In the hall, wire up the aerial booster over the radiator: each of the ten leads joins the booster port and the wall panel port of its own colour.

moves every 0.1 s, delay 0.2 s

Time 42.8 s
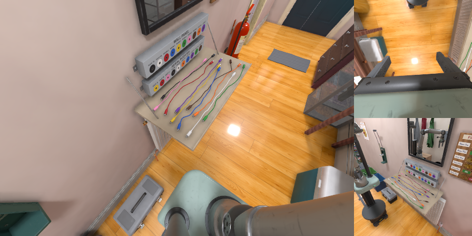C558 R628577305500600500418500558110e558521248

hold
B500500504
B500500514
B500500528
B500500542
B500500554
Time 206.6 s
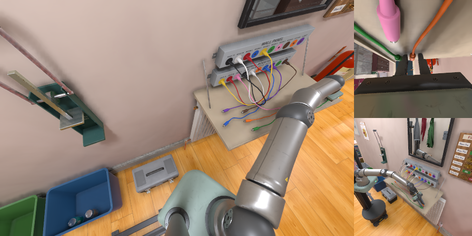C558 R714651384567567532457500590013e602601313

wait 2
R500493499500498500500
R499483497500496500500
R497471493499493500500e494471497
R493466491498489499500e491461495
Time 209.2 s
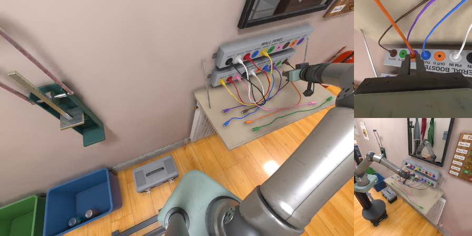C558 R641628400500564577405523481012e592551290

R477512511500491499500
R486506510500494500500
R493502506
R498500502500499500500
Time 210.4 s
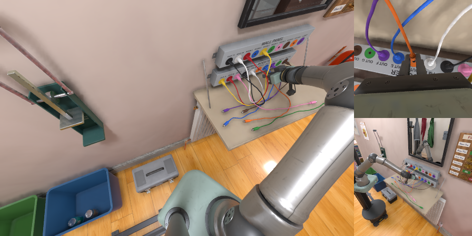C558 R626635407486564575411526462012e592556295

R495500511
R496500509
R498500507
R498500506
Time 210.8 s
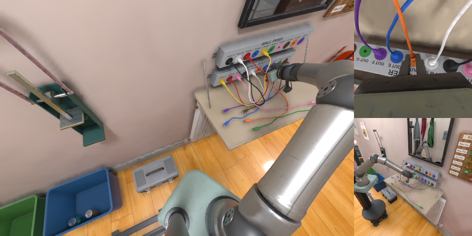C558 R624635412486564575411526462012e591558298

R497500504
R497500504
R496500505
R495500507
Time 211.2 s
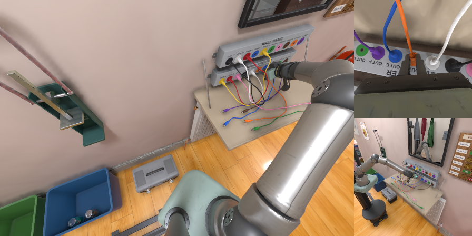C558 R623635414487564575411526462012e590559299

R494500509
R492500511
R491500512
R489500513
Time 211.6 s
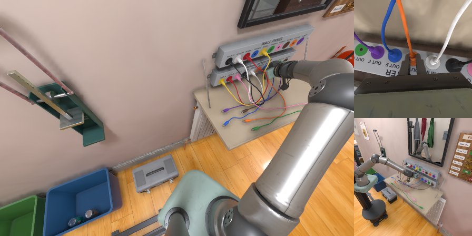C558 R623635415487565575411526463012e589559301

R490500512
hold
hold
R496499505
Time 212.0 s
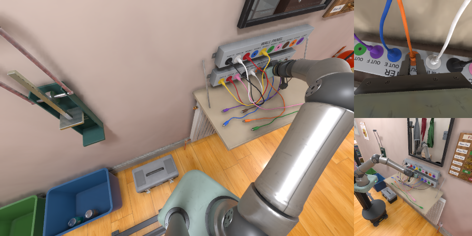C558 R622635416488565575411526463012e589560301

R500499501
R500499500
R500498500
R499498500501500500500
hold
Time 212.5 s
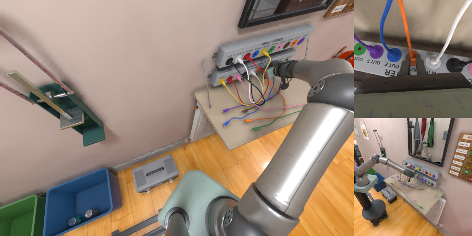C558 R623635416487565575411526463012e590560300

hold
R500500500500500500500
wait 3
R500500500500500500510
R500500500500500500509
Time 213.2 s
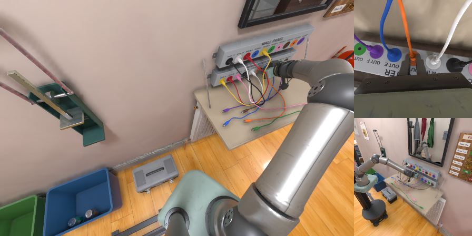C558 R623635416487565575411526463012e590560300

R500500499
R503494497501501500500
R507487496501503501500
R518484498500507502500
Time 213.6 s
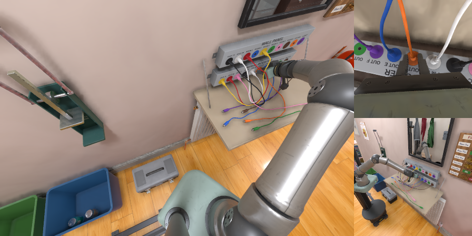C558 R623635415487564575411526463021e590559299

R530483502500512502500
R542485503501515502500
R544491503501517503500
R547494500501518504500
